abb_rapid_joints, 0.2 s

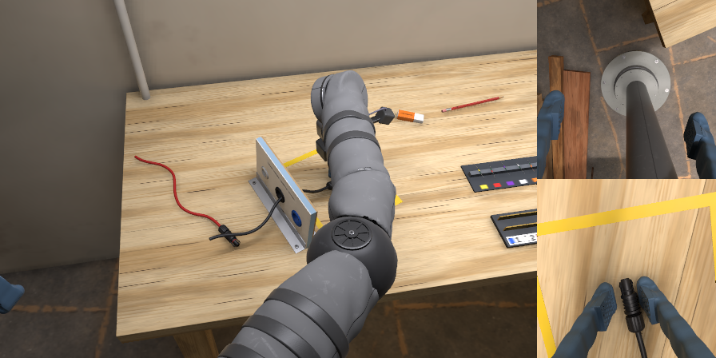R joints 85 46 -99 45 -118 88 -142, 662 -560 878, 8 -15 -99, -89 -45 0, 23. L joints 116 15 -86 114 -98 109 -142, 339 -26 1138, 0 0 -100, -44 -90 0, 124. Camera 96 -380 1638, 60 -3 -80, -4 -100 0
T_ROB_R: MoveAbsJ [84.9,45.8,-99.0,44.6,-118.1,87.9,-142.0], vmax, fine, tool0;
T_ROB_R: g_MoveTo 23.1;
T_ROB_L: MoveAbsJ [115.6,15.3,-85.8,113.6,-98.2,109.2,-142.3], vmax, fine, tool0;
T_ROB_L: g_MoveTo 124.0;

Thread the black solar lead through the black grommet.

T_ROB_R: MoveAbsJ [84.9,45.8,-99.0,44.7,-118.2,87.8,-141.9], vmax, fine, tool0;
T_ROB_R: g_MoveTo 30.2;
